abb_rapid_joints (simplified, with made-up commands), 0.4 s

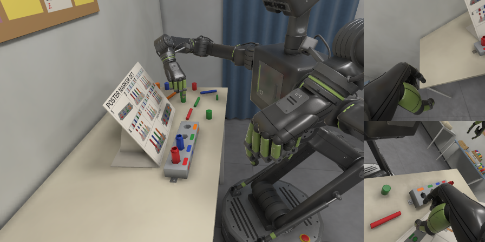R joints 89 61 -71 104 124 -88 -56, 393 -213 147, 1 -2 -100, -23 97 -2, 26, tips 15 18 125, 15 76 126, 6 44 74, -10 40 65, -22 39 59. L joints 108 88 -56 107 97 -103 17, 343 434 301, 0 -1 -100, -100 9 0, 26, tips 16 -18 124, 15 -76 125, 6 -44 74, -10 -40 66, -22 -39 60. Torso joints 276. Base. Camera 544 728 599, -13 -84 -53, -98 20 -8
T_ROB_R: MoveAbsJ [88.6,60.5,-71.1,103.5,123.9,-87.5,-56.0], v10, fine, tool0;
T_ROB_R: g_MoveTo 26.4;
T_ROB_R: Set_thumb [14.7,18.3,124.6];
T_ROB_R: Set_index [15.1,75.7,125.9];
T_ROB_R: Set_middle [6.3,43.6,73.9];
T_ROB_R: Set_ring [-9.9,40.4,65.3];
T_ROB_R: Set_little [-21.7,39.3,59.1];
T_ROB_L: MoveAbsJ [107.6,87.5,-56.1,107.1,96.9,-103.2,16.9], v10, fine, tool0;
T_ROB_L: g_MoveTo 26.4;
T_ROB_L: Set_thumb [15.6,-18.1,124.2];
T_ROB_L: Set_index [14.9,-75.5,125.4];
T_ROB_L: Set_middle [6.3,-43.5,73.8];
T_ROB_L: Set_ring [-10.0,-40.3,65.8];
T_ROB_L: Set_little [-21.6,-38.8,59.9];
Set_torso [276.1];
Set_base [0.0,0.0,0.0];

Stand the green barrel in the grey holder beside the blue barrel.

T_ROB_R: MoveAbsJ [85.1,76.4,-67.9,103.2,125.3,-90.8,-61.7], v300, fine, tool0;
T_ROB_R: Set_thumb [14.8,18.4,124.6];
T_ROB_R: Set_index [15.1,75.6,125.9];
T_ROB_R: Set_middle [6.3,43.6,73.3];
T_ROB_R: Set_ring [-9.9,40.6,66.1];
T_ROB_R: Set_little [-21.5,39.3,59.1];
T_ROB_L: Set_thumb [15.4,-18.0,124.2];
T_ROB_L: Set_index [15.0,-75.9,125.6];
T_ROB_L: Set_middle [6.3,-43.6,74.0];
T_ROB_L: Set_ring [-10.1,-40.2,65.3];
T_ROB_L: Set_little [-21.4,-38.7,59.9];
Set_base [0.1,0.0,0.0];
